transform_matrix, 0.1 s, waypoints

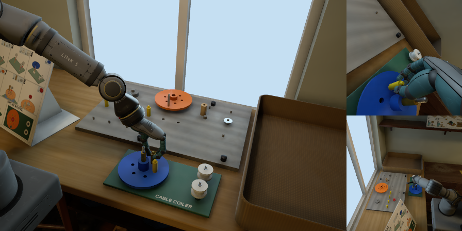R 357 -259 64, -5 1 -100, 8 -100 -2, 7, tips 13 29 105, 20 50 105, 5 47 106. Base. Camera -211 -500 613, 78 26 -56, 34 -94 4
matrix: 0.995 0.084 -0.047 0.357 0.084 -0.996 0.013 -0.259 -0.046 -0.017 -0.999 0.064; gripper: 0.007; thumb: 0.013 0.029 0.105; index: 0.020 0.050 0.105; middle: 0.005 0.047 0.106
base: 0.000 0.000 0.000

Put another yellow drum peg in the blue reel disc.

matrix: 0.995 0.084 -0.047 0.357 0.084 -0.996 0.013 -0.259 -0.046 -0.016 -0.999 0.064; gripper: 0.000; thumb: 0.013 0.032 0.104; index: 0.020 0.048 0.104; middle: 0.006 0.044 0.105
base: 0.000 0.001 0.000
